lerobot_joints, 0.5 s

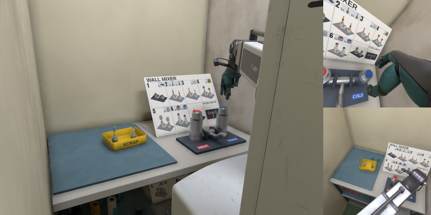R joints 29 96 67 1 -59 -2, 630 -305 215, 1 0 -100, 89 -46 1, 62, tips 15 9 122, 24 86 123, 7 86 123, -8 30 74, -17 31 65. Torso joints 699. Base. Camera -147 353 433, 88 -39 -28, -40 -92 2
{"j1.pos": 29.4, "j2.pos": 95.9, "j3.pos": 66.8, "j4.pos": 1.5, "j5.pos": -58.5, "j6.pos": -2.0, "grip.pos": 67, "thumb_x.pos": 15.1, "thumb_y.pos": 8.8, "thumb_z.pos": 122.1, "index_x.pos": 23.8, "index_y.pos": 86.0, "index_z.pos": 123.2, "middle_x.pos": 6.8, "middle_y.pos": 85.9, "middle_z.pos": 123.0, "ring_x.pos": -8.4, "ring_y.pos": 30.3, "ring_z.pos": 73.7, "little_x.pos": -17.3, "little_y.pos": 31.0, "little_z.pos": 64.8, "t1.pos": 698.9, "forward.pos": 0.0, "left.pos": 0.0, "turn_left.pos": 0.0}

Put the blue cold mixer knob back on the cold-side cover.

{"j1.pos": 29.6, "j2.pos": 100.0, "j3.pos": 46.9, "j4.pos": 1.6, "j5.pos": -62.9, "j6.pos": -2.1, "grip.pos": 75, "thumb_x.pos": 14.8, "thumb_y.pos": 5.3, "thumb_z.pos": 122.0, "index_x.pos": 23.8, "index_y.pos": 89.4, "index_z.pos": 123.1, "middle_x.pos": 6.8, "middle_y.pos": 89.1, "middle_z.pos": 123.0, "ring_x.pos": -8.5, "ring_y.pos": 31.4, "ring_z.pos": 77.6, "little_x.pos": -18.1, "little_y.pos": 32.4, "little_z.pos": 70.6, "t1.pos": 698.8, "forward.pos": 0.0, "left.pos": 0.0, "turn_left.pos": 0.0}
